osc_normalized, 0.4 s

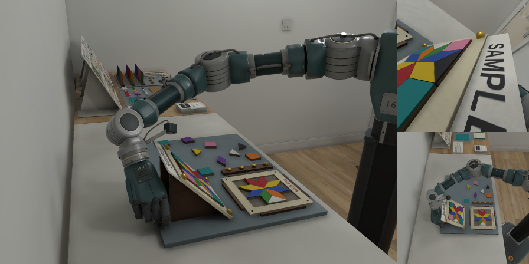R 526 -420 833, -14 9 -99, 56 83 0, 18, tips 17 24 106, 17 70 108, 7 43 74, -10 40 66, -21 39 60. Base. Camera 1014 -39 1287, -80 -47 -37, -52 86 2

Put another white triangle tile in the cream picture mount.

[0.000, 0.000, 0.000, 0.000, 0.000, 0.000, 0.80, 0.006, 0.032, 0.000, 0.003, -0.044, 0.001, 0.000, 0.000, 0.000, 0.000, 0.000, 0.000, 0.000, 0.000, 0.000, 0.000, 0.000, 0.000]
